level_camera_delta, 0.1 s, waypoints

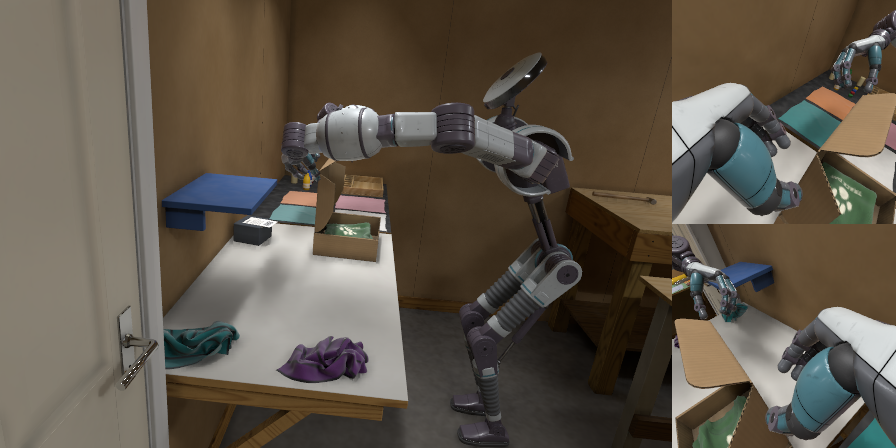R -27 351 1943, 37 71 -60, -85 0 -53, 48, tips 21 24 153, 30 92 155, 6 92 155. L -67 356 1584, 49 71 50, 72 0 -69, 47, tips 21 -24 153, 30 -92 154, 6 -92 155. Base. Camera 1509, 2 32 95, 100 -7 0

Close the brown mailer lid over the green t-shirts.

R502504497500500500501t500500500 L502505504500500500499t500499500i500501500m500501500 B500500500
